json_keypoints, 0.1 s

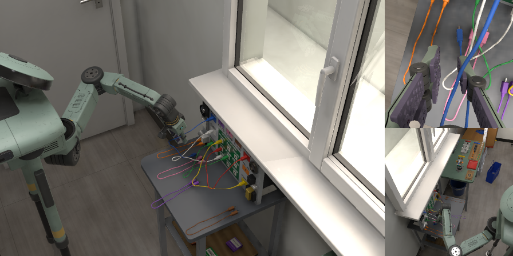R 707 -61 891, 33 8 -94, 24 -97 0, 21. Base. Camera -64 -1390 2361, 39 63 -68, 84 -54 -1
{"arm": {"points": [667.2, -70.6, 1003.7, 701.8, -40.8, 890.8, 711.4, -80.6, 890.7]}, "base": [0.0, 0.0, 0.000]}

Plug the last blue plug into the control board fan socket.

{"arm": {"points": [681.4, -60.6, 962.3, 715.6, -29.2, 849.8, 727.0, -68.6, 849.8]}, "base": [-0.1, 0.0, 0.000]}
